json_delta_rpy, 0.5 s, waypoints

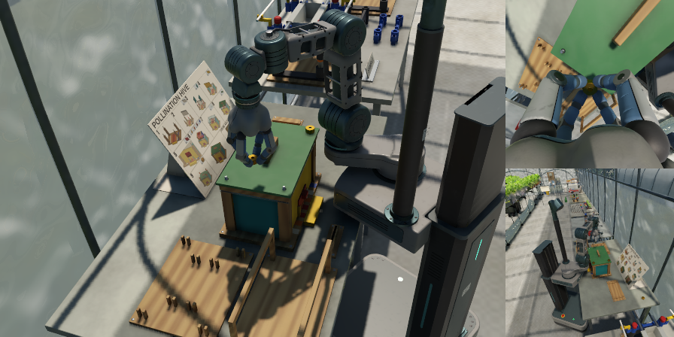R 244 406 277, 0 0 -100, -94 -35 0, 21, tips 0 -20 157, 21 0 157, 0 20 157, -20 0 157. Base. Camera -544 1068 1061, 60 -50 -62, -68 -73 -7

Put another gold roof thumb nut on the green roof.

{"arm": {"position": {"x": -67.7, "y": -34.3, "z": -39.2}, "rotation": {"roll": -0.1, "pitch": -0.1, "yaw": 50.9}, "grip": 0.04, "thumb": {"thumb_x": 0.0, "thumb_y": 9.6, "thumb_z": -4.6}, "index": {"index_x": -13.5, "index_y": 0.0, "index_z": -6.8}, "middle": {"middle_x": 0.0, "middle_y": -15.3, "middle_z": -7.5}, "ring": {"ring_x": 13.6, "ring_y": 0.0, "ring_z": -6.9}}}
